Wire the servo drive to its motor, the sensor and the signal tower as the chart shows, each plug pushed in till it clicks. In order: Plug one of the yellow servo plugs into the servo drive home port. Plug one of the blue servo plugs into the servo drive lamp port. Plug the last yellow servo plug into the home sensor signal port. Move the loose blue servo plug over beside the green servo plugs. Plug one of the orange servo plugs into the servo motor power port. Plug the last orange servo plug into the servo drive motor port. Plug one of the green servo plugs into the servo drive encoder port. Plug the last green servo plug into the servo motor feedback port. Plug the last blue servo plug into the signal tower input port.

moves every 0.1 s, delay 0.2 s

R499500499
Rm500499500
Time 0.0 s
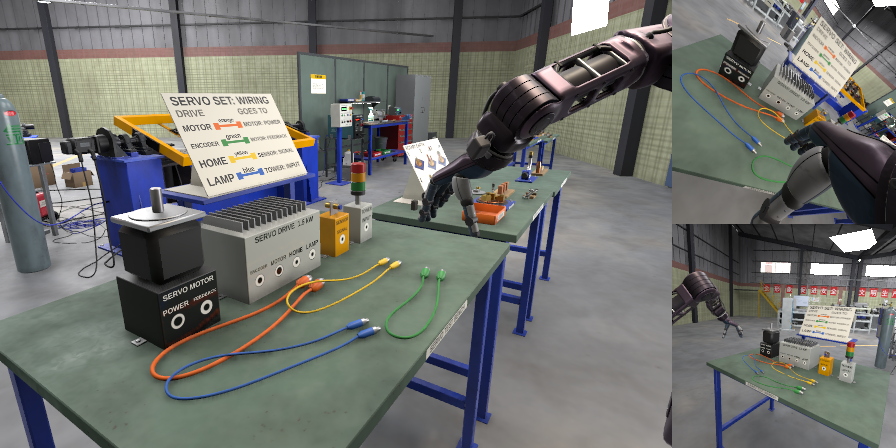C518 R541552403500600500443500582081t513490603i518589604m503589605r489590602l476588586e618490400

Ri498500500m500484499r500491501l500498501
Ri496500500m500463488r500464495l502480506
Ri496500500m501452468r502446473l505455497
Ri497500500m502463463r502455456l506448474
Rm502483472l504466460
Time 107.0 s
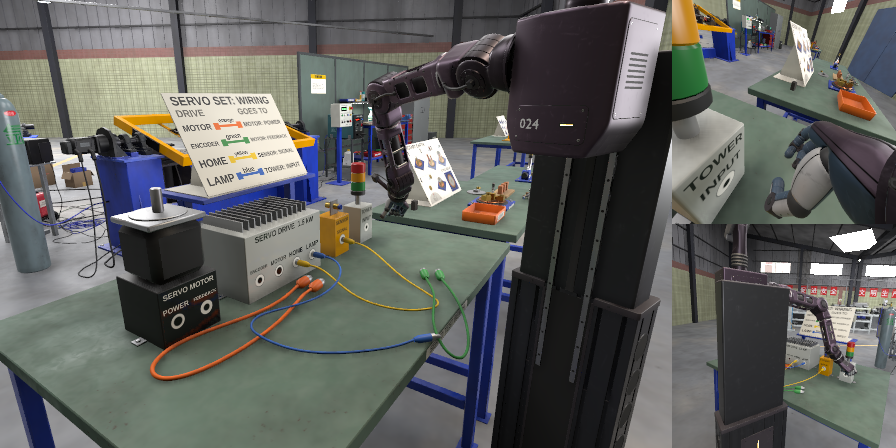C518 R541601581461589523557504582017t514519590i514560591m505537563r492534556l482533550e532501526

R496496441499523498500
R495496429498527497500
R495496422497530497500
R495495421497531497500
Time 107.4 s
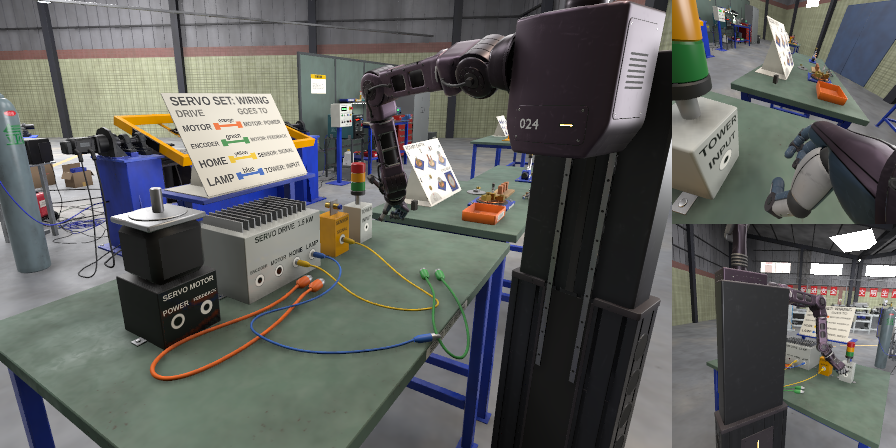C518 R540600566468590530573503568017t514519590i514560591m505537562r492534556l482533550e529497525

R495496421497532497500
R495497421496532498500
R495498421496532498500
R494498422496531498500
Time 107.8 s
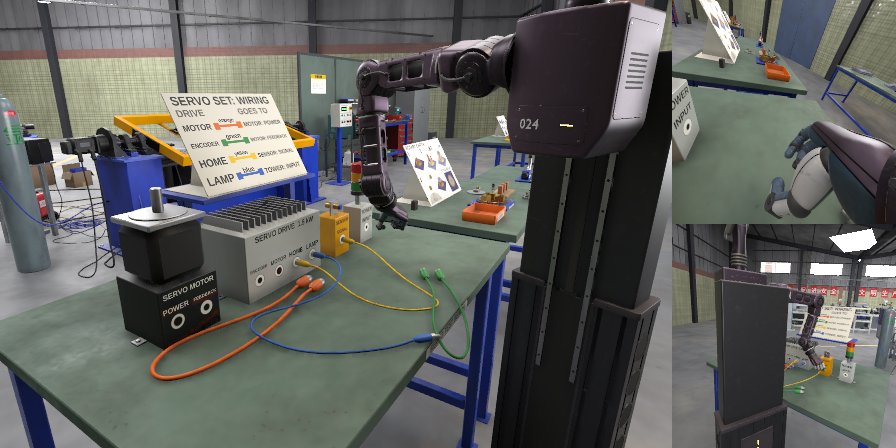C518 R538598533487592537596503528017t514519590i514560591m505537562r492534556l482533550e525494523

R494499422496531499500
R494500423496531500500
R495500423497532500500
R495501423496532500500
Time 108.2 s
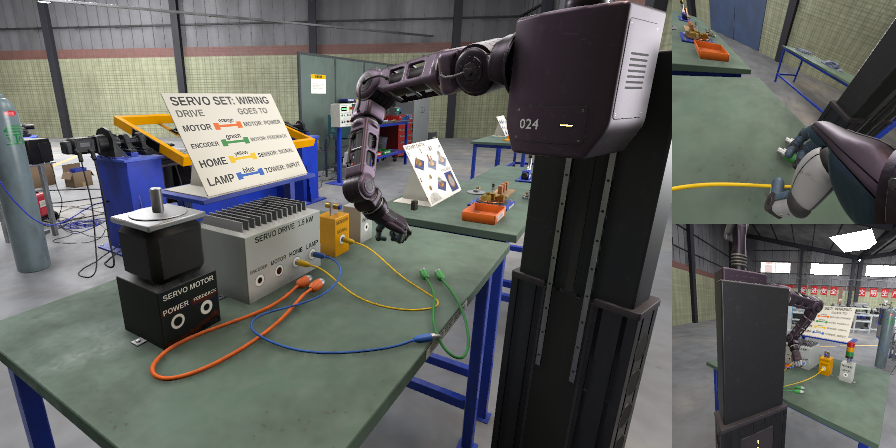C518 R536597507501594535600502492017t514519590i514560591m505537562r492534556l482533550e526500522

R495503425496531500500
R494505426496530501500
R495507427497529501500
R495508429497529502500
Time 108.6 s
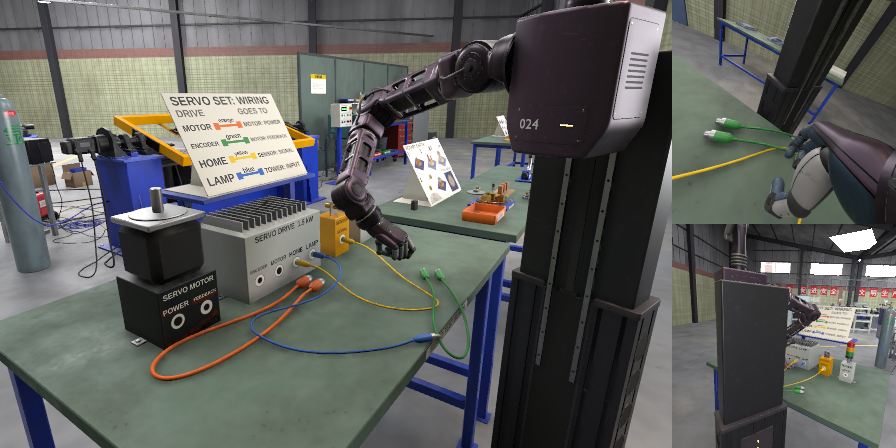C518 R533598475514595527586501449017t514519590i514560591m505537562r492534556l482533550e526515518

R496510432497528502500
R496512434497527502500
R496514434497527502500
R496513436498527502500
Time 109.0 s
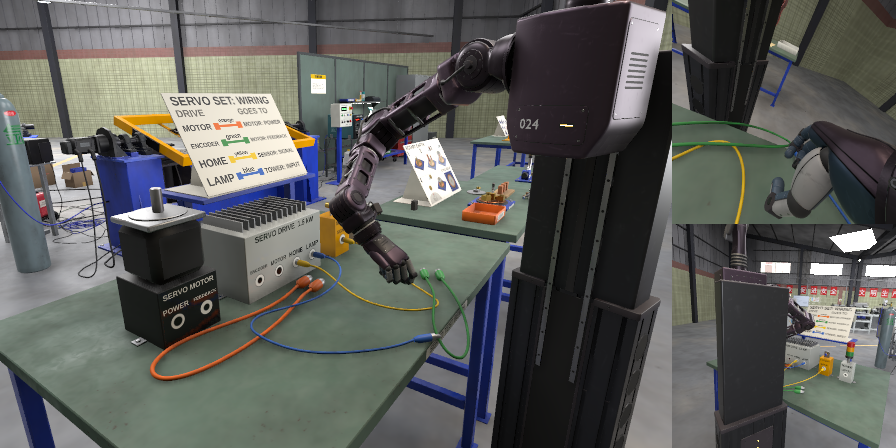C518 R531602448520596517562501422017t514519590i514560591m505537562r492534556l482533550e527529511

R497511444498523502500
R498509456499519502500
R499506473499511502500
hold
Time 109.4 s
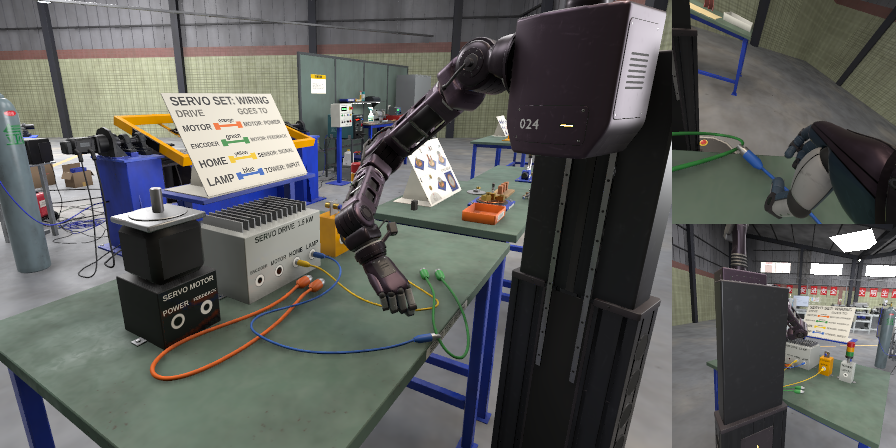C518 R529606429522597509538500408017t514519590i514560591m505537562r492534556l482533550e528538504

hold
hold
hold
R501500499
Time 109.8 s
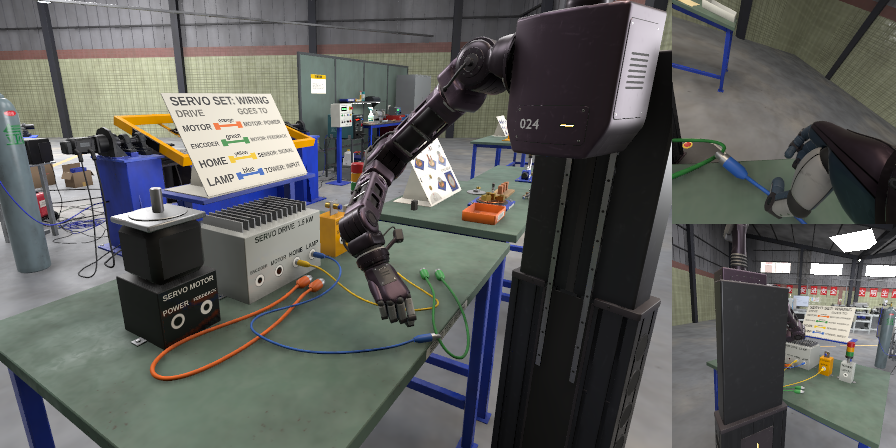C518 R529607424522597507532500405017t514519590i514560591m505537562r492534556l482533550e529542501

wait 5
R501500500
hold
hold
hold
R509505502500503500500i500499500
R518511506500505500500
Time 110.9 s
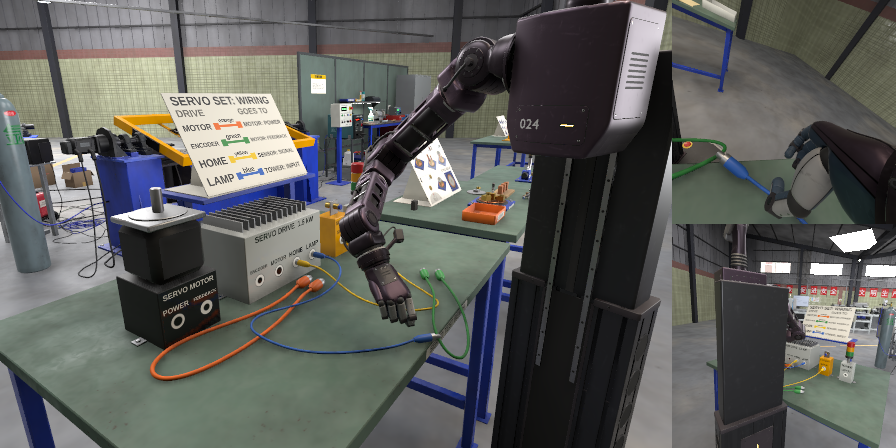C518 R529607424522597507532500405017t514519590i514560591m505537562r492534556l482533550e530542501

R528517510500507500500t500503499i500497499m500499499r500500499l500500499
R531521512500507500500t500501500i500499500m500499500r500501500l501500500
R525524509500506500500t500503499i500497499m500500499r500500499
R515524505t500500501i500500501m500500501r500500501l500500501
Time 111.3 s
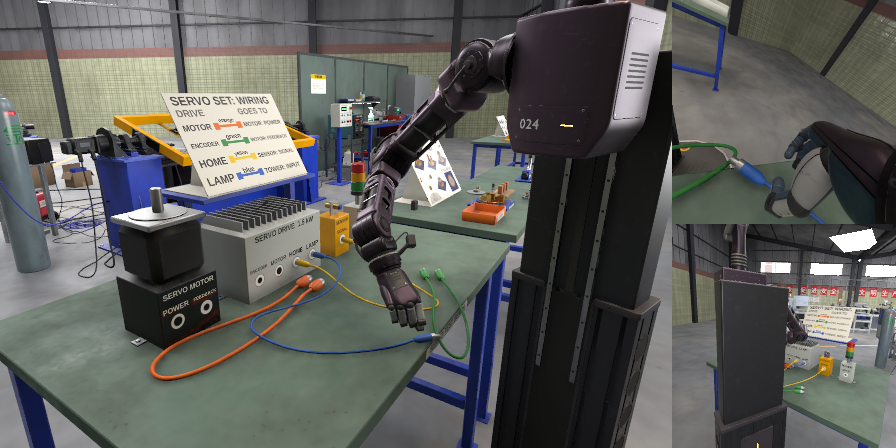C518 R536612427522597506525500403015t514520590i514558591m505537562r492534555l482533550e533542504

R507520502
R502515500m500500501
R500509499
hold
